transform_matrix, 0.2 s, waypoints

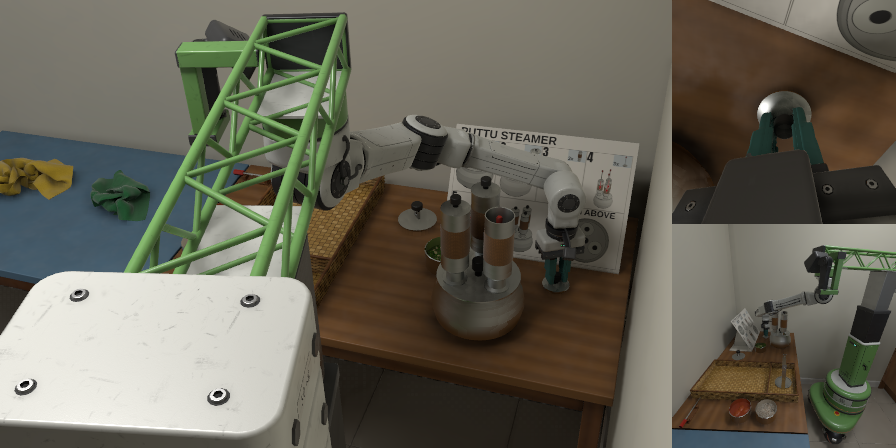R 652 -466 33, 0 0 -100, 29 -96 0, 20. Base. Camera -808 -259 1249, 79 16 -59, 14 -99 -8
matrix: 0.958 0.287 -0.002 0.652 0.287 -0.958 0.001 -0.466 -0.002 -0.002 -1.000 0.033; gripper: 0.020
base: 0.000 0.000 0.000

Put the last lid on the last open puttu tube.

matrix: 0.959 0.285 -0.002 0.652 0.285 -0.959 0.000 -0.466 -0.002 -0.001 -1.000 0.054; gripper: 0.001
